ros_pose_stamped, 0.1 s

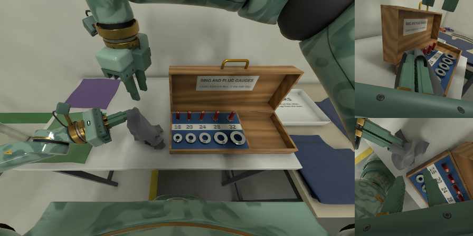R 396 104 260, -1 1 -100, 95 -32 -1, 30. L 384 159 170, 50 -86 -4, -86 -50 1, 2. Base. Head 0 54. Camera 149 0 479, 58 0 -81, 0 -100 0
right_pose: {position: {x: 0.3959, y: 0.1044, z: 0.2595}, orientation: {x: -0.814, y: -0.581, z: 0.000, w: 0.005}}
right_gripper: {position: 0.0305}
left_pose: {position: {x: 0.3837, y: 0.1594, z: 0.1702}, orientation: {x: 0.628, y: -0.356, z: 0.598, w: 0.348}}
left_gripper: {position: 0.0019}
base: {forward: 0.0000, left: 0.0000, turn_left: 0.000}
head: {pan: 0.001, tilt: 0.949}

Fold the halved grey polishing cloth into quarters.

right_pose: {position: {x: 0.3953, y: 0.1016, z: 0.2655}, orientation: {x: -0.814, y: -0.581, z: -0.004, w: 0.008}}
left_pose: {position: {x: 0.3864, y: 0.1652, z: 0.1731}, orientation: {x: 0.634, y: -0.368, z: 0.586, w: 0.346}}
left_gripper: {position: 0.0000}
base: {forward: 0.0000, left: -0.0001, turn_left: 0.000}
head: {pan: 0.002, tilt: 0.949}
